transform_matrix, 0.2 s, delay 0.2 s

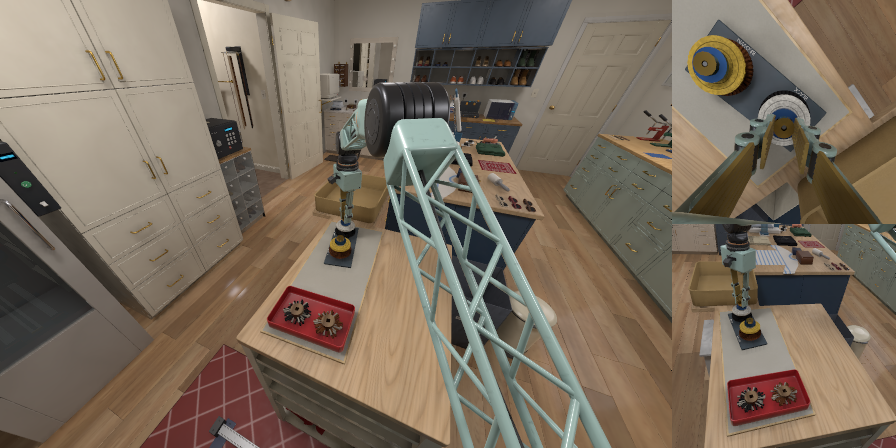R 888 524 129, 0 0 -100, 74 68 0, 29. Camera 61 242 719, 75 30 -59, 37 -93 0
matrix: -0.677 0.736 0.003 0.888 0.736 0.677 -0.002 0.524 -0.003 0.001 -1.000 0.129; gripper: 0.029

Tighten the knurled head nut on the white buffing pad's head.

matrix: -0.064 0.998 0.001 0.888 0.998 0.064 -0.003 0.524 -0.003 0.001 -1.000 0.129; gripper: 0.020
